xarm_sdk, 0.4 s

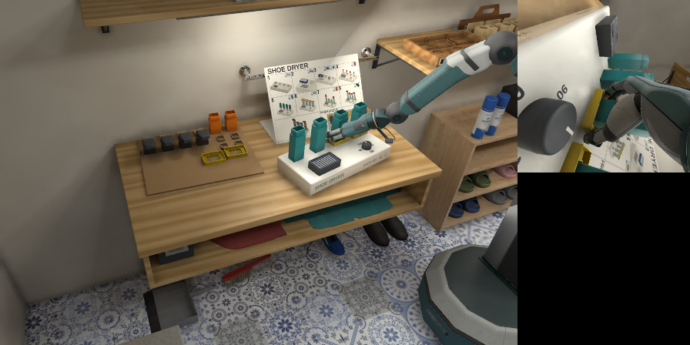R 619 -459 882, 11 -71 -69, 99 6 9, 75, tips 15 1 124, 24 93 125, 6 89 125. Base. Camera 1401 659 1751, -30 -73 -62, -93 37 1
arm.set_servo_cartesian([618.9, -459.1, 881.9, 172.4, 45.7, 88.1])
arm.set_gripper_position(664)
arm.move_thumb(15.3, 1.4, 124.2)
arm.move_index(24.2, 93.5, 124.9)
arm.move_middle(6.2, 89.3, 125.1)
base.move(0.0, 0.0, 0.0)

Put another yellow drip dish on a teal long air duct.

arm.set_servo_cartesian([618.9, -458.4, 877.1, 172.4, 45.7, 88.2])
arm.set_gripper_position(523)
arm.move_thumb(16.0, 6.2, 124.5)
arm.move_index(23.3, 88.8, 125.6)
arm.move_middle(6.2, 88.5, 125.1)
base.move(0.1, 0.0, 0.0)
